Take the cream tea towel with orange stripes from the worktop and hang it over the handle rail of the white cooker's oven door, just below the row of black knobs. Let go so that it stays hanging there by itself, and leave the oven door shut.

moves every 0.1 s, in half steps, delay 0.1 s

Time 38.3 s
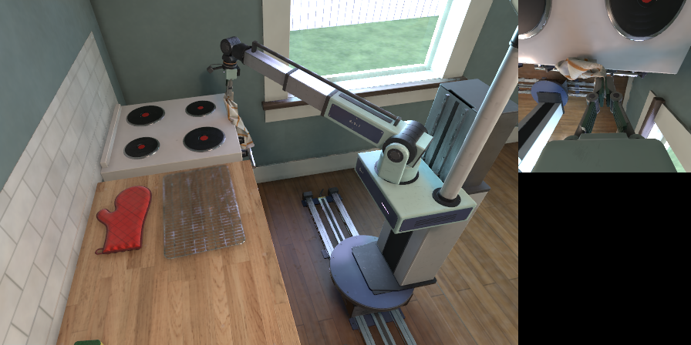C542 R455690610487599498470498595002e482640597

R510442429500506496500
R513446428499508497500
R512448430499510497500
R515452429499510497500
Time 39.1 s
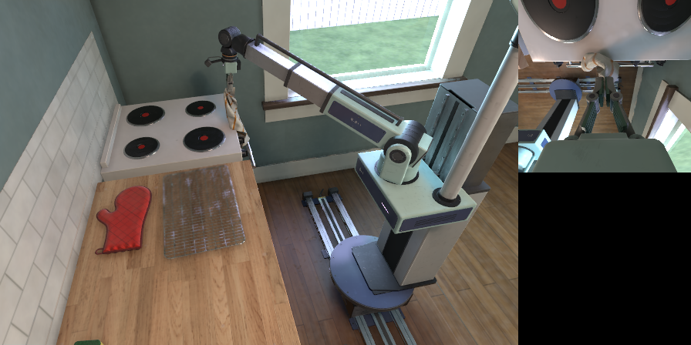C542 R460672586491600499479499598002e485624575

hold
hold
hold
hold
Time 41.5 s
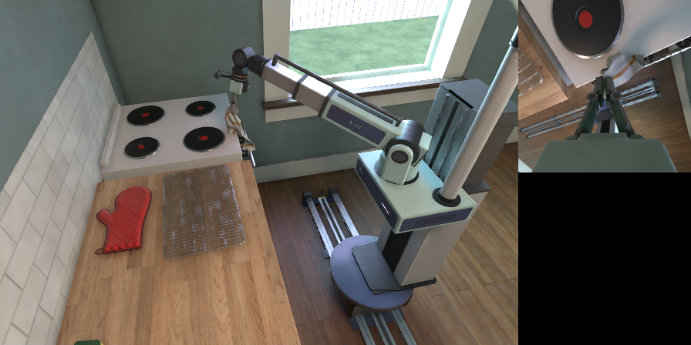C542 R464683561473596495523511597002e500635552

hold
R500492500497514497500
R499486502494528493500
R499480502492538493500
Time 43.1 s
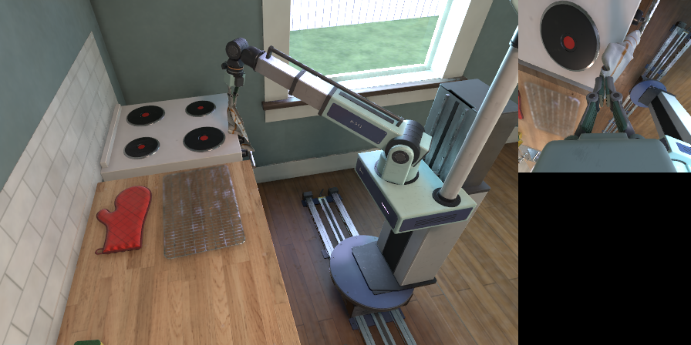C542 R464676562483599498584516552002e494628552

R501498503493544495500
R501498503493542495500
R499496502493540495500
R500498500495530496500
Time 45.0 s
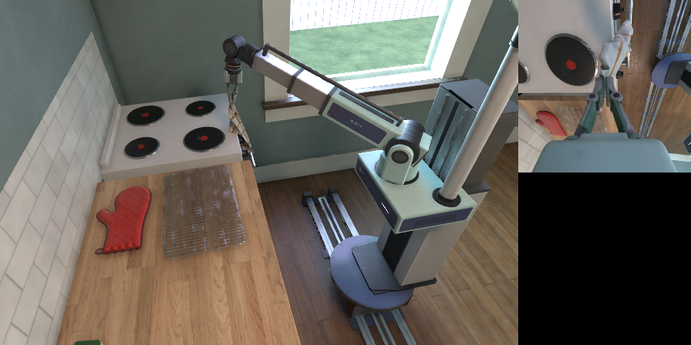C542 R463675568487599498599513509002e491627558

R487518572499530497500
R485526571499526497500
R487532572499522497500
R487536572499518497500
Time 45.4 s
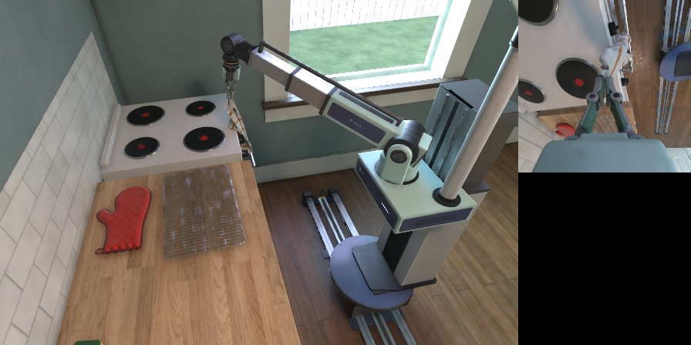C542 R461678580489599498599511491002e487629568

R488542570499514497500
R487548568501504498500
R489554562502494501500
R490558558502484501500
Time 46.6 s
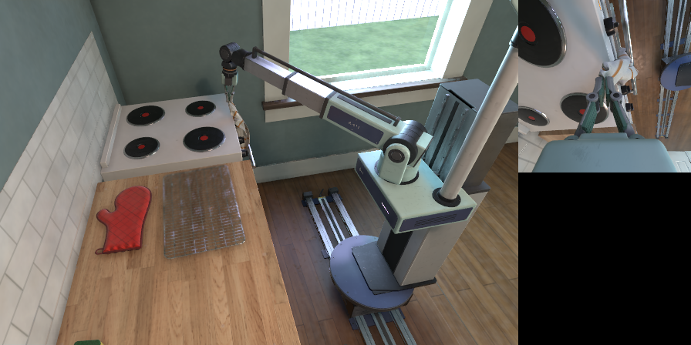C542 R456694601490599498599510493002e482643588

R501502498500498500500
R503508493502484501500
R505516482504470501500
R508520475504460501500
R509524471505456504500
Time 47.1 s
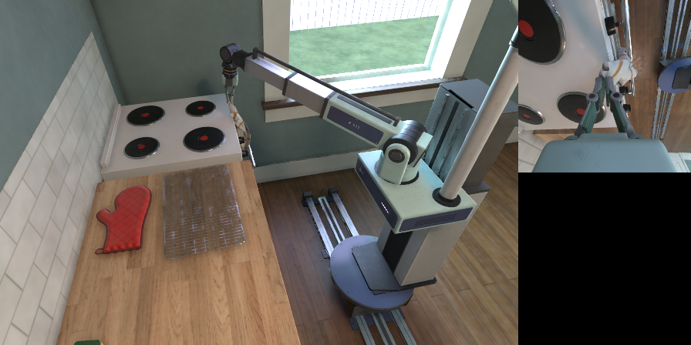C542 R457696600489599499599511500002e482644587

R509524471505456504500
R509524471505454504500
R506524472505454504500
R508524473505454504500
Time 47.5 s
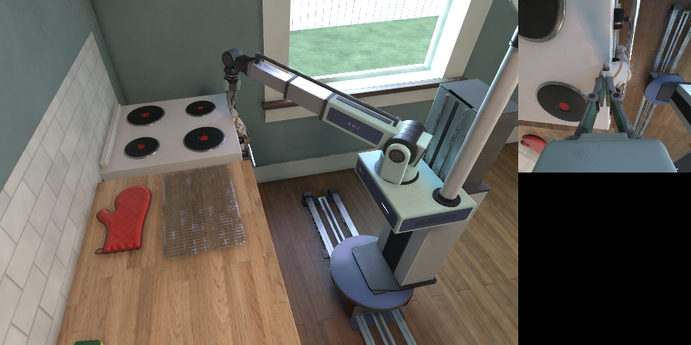C542 R458700596488599499596512525002e485647582

R511524476504454506500
R514524480506456507500
R518524486507456509500
R521524489508456512500
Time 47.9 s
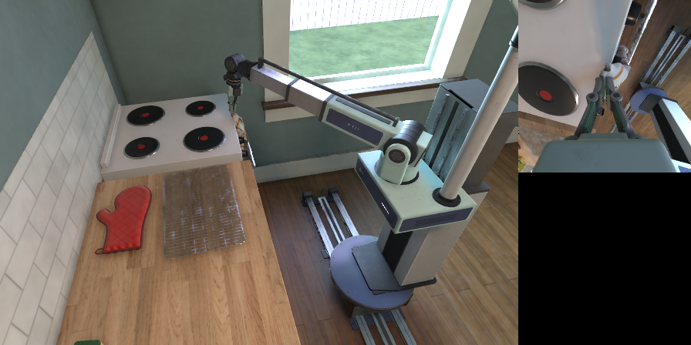C542 R460703592485599498586514549002e488651579

R523524492508456514500
R523524492508456514500
R521524491508456514500
R523524492508456514500
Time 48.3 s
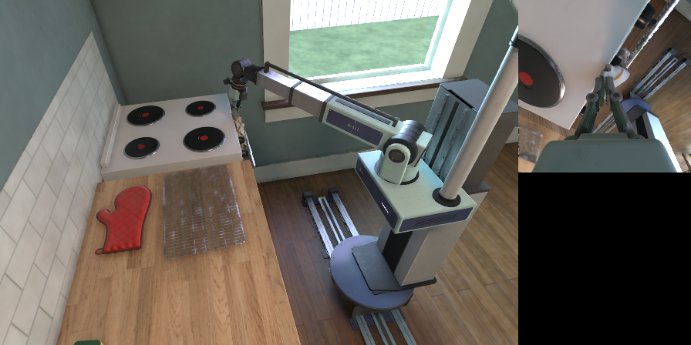C542 R464708590479598498570517570002e495655577

R523524492508456514500
R524526492508458514500
R522528493509458514500
R523530496511458515500
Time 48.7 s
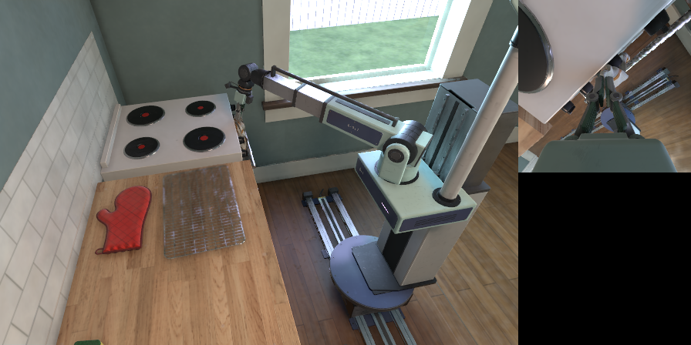C542 R467712589472596496549518586002e502660576

R522534498512458518500
R524538499512460518500
R524540499514460518500
R524540499514460518500
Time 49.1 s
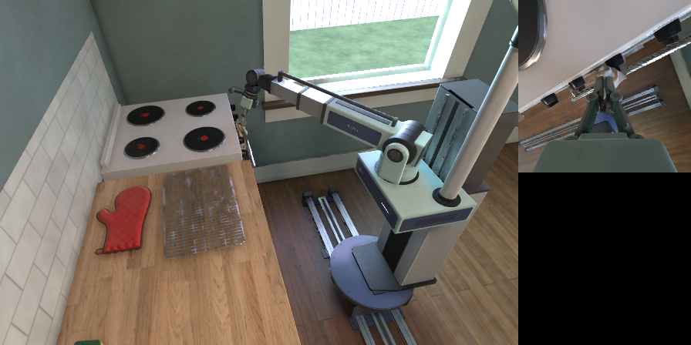C542 R471717588465593494525515595002e510666576

R524542499514460518500
R522546500514460518500
R517556500514466520500
R511568500511470521500
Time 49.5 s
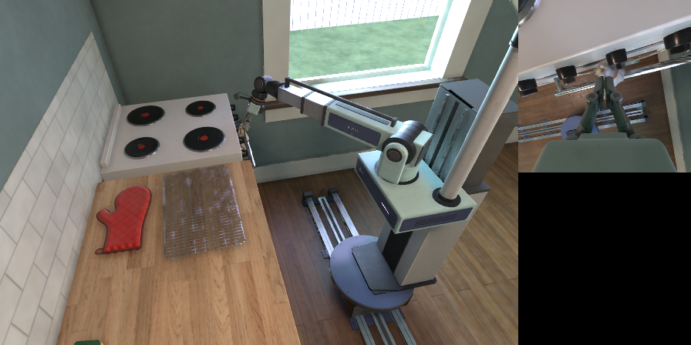C542 R475724588457590493502509600002e518674576

R506578500510474523500
R502580501510478523500
R500560500507484516500
hold
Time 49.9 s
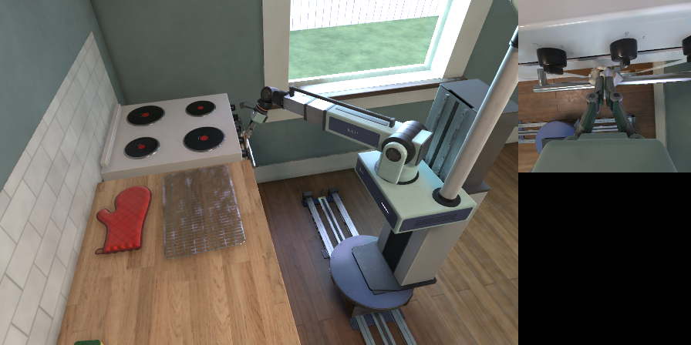C542 R476736588447584490485502599002e524687577

hold
R500504500501500503500
hold
hold
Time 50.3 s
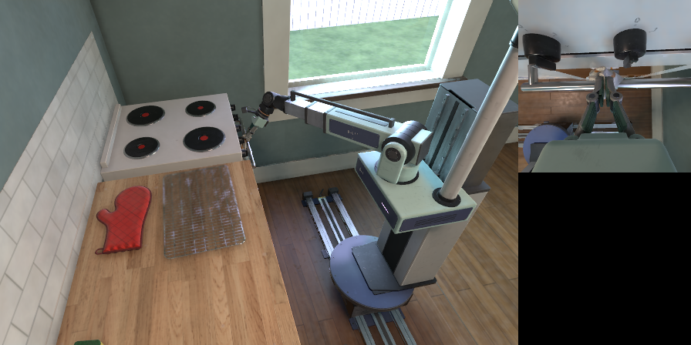C542 R476740588444582489481500598002e526691577

hold
hold
R506502500
R530514505499500502500
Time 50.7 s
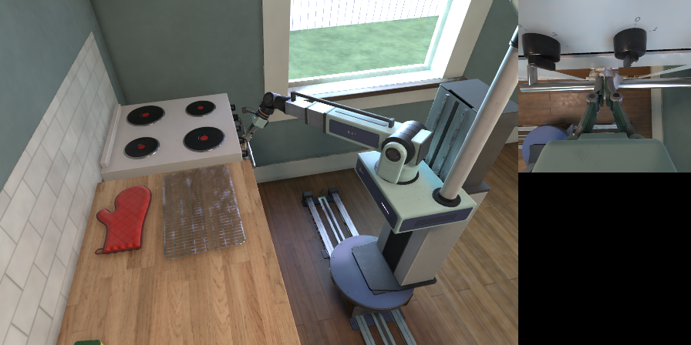C542 R476740588443582490481499598002e526691577

R558530510498500506500
R576546514499500508500
R579558513498500510500
R570574512498500510500
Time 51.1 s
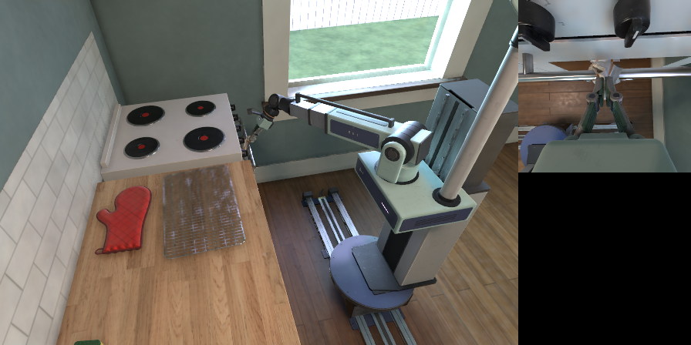C542 R483744589442580489481500598002e533695578

R558588510498500510500
R542598508498500510500
R529604507498500510500
R514602503499500508500
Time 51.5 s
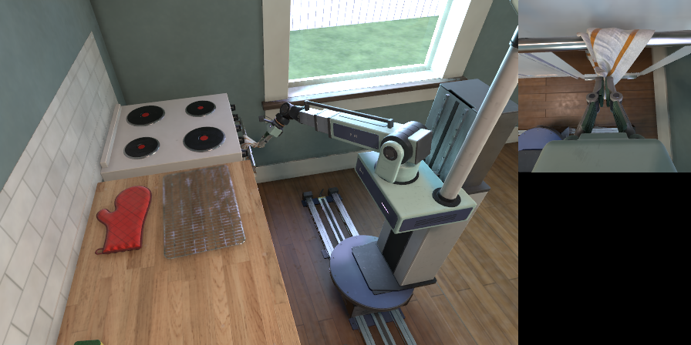C542 R493758591437576488481500598002e545708579

R502598501500500506500
R488592498500500506500
R480588497498500506500
R478586496498500506500
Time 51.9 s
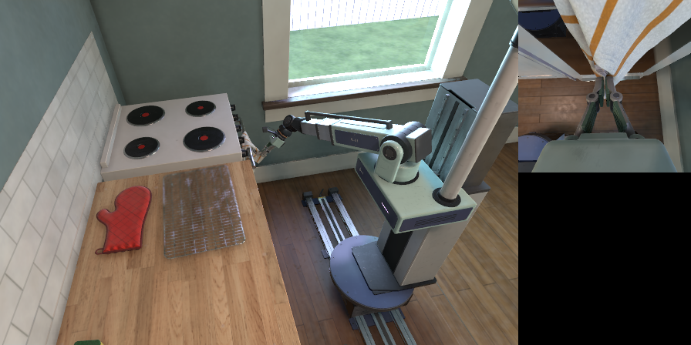C542 R495774592433573488481499598002e547724580

R478580496
R484558498
R492532499499500502500
R498512499
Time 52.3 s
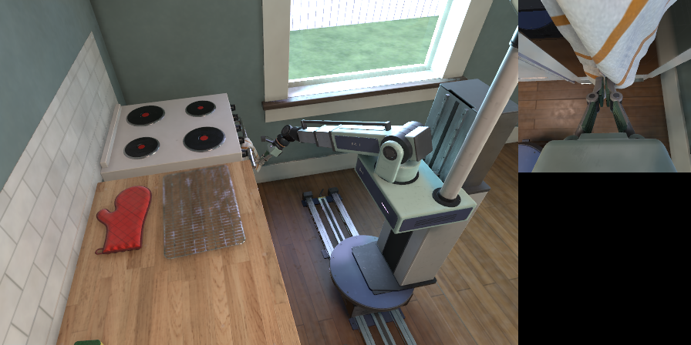C542 R491787591431571487481500598002e544736581

hold
hold
hold
hold
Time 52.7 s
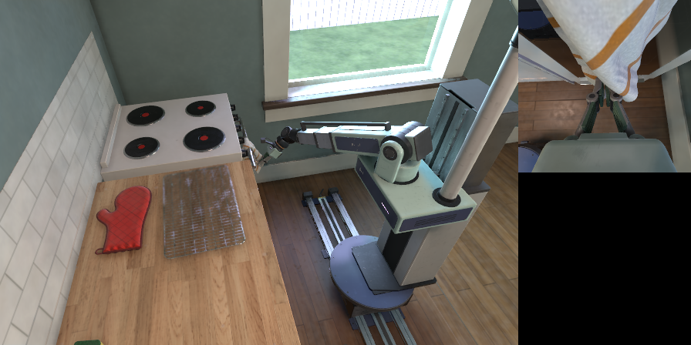C542 R491789591431571487481500598002e544738581

hold
hold
hold
hold
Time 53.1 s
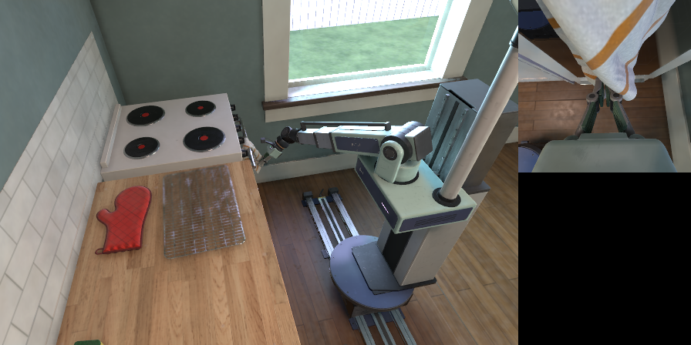C542 R491789591431571487481500598002e544738581

hold
R500500500500500500540
R500500500500500500540
R500500500500500500540
R500500500500500500540
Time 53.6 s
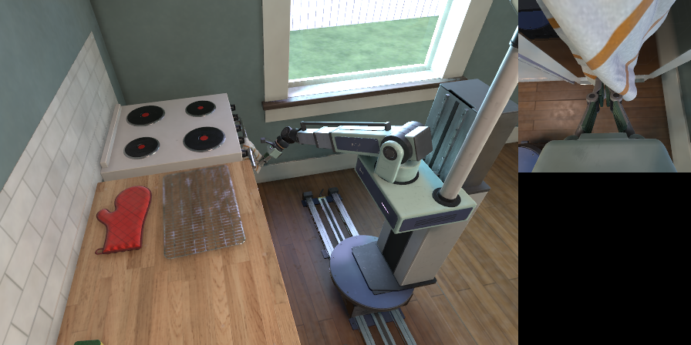C542 R491789591431571487481500598004e544738581

R500500500500500500540
R500500500500500500536
hold
hold
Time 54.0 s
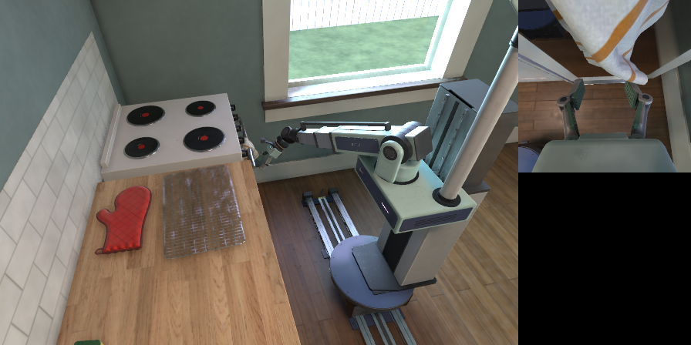C542 R491789591431571487481500598078e544738581

hold
R520490503
R550478509
R579460513
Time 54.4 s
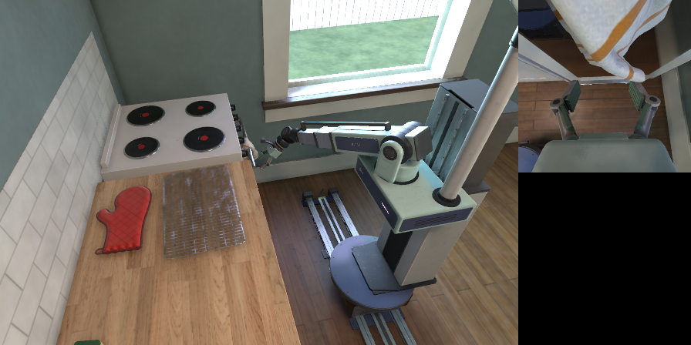C542 R491789591431571487481500598080e545738581

R590448516
R593434515
R591422514
R589412513
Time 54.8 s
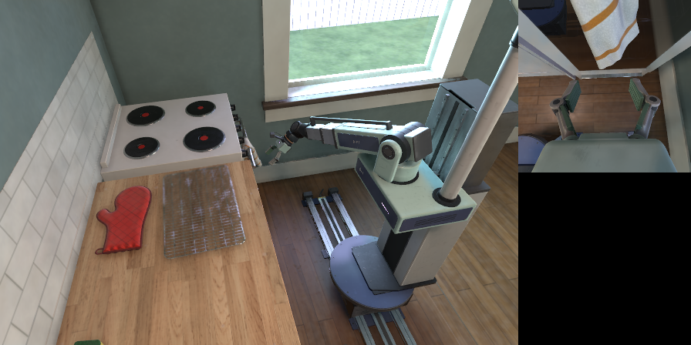C542 R505781594431571487481500598080e557730582

R587406512
R568422512
R541452505
R516480502
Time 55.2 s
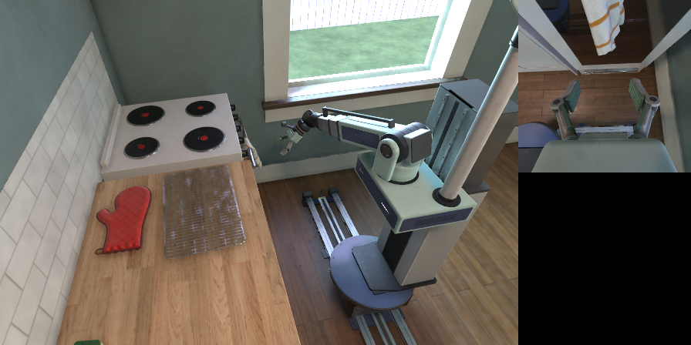C542 R519766596431571487481500598080e569718583

hold
hold
hold
hold
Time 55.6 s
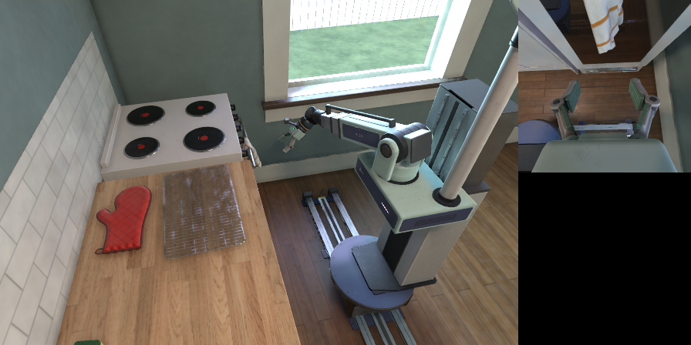C542 R521764596431571487481500598080e571715583

hold
hold
hold
hold
hold
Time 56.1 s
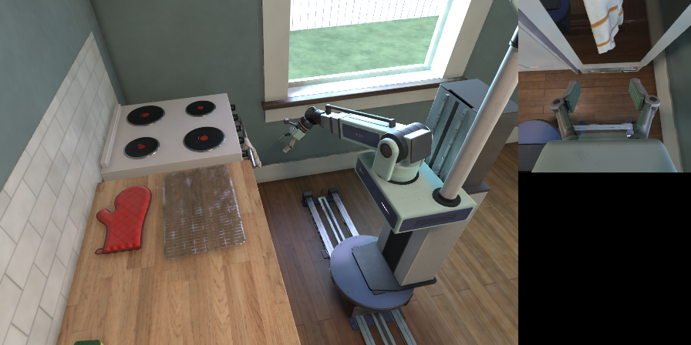C542 R521764596431571487481500598080e571715583

hold
hold
hold
hold
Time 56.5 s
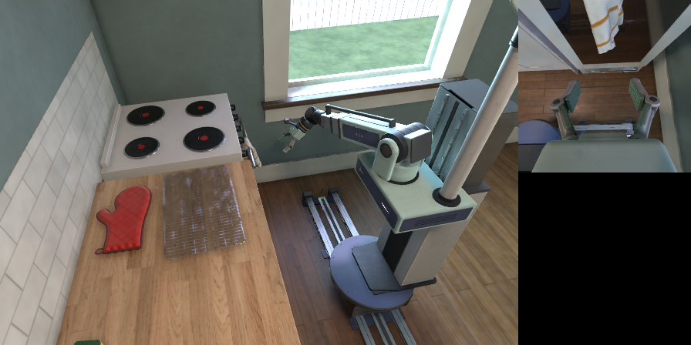C542 R521764596431571487481500598080e571715583

hold
hold
hold
hold
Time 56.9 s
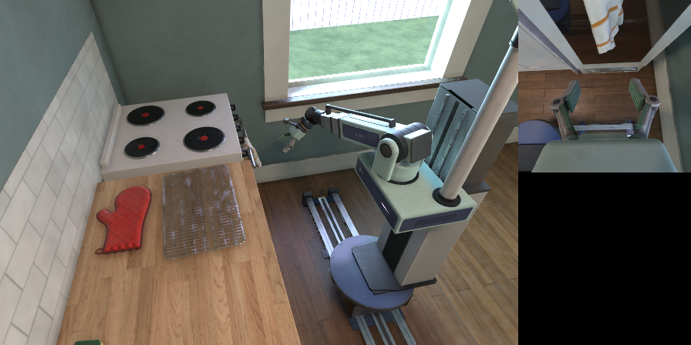C542 R521764596431571487481500598080e571715583

done
